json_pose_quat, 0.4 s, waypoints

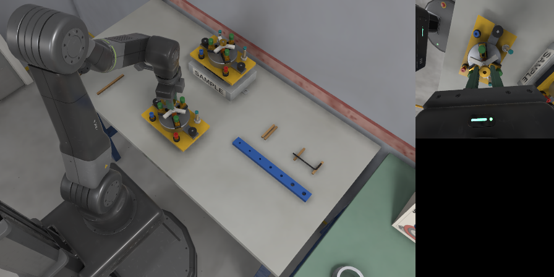R 417 83 152, 0 0 -100, 86 50 0, 25. Base. Camera 34 -464 1068, 35 35 -87, 69 -72 -1
{"arm": {"position": [0.417, 0.083, 0.152], "rotation": [0.003, -0.498, -0.867, 0.000], "gripper": 0.025}, "base": [0.000, 0.000, 0.000]}

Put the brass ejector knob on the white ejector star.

{"arm": {"position": [0.416, 0.082, 0.139], "gripper": 0.000}}
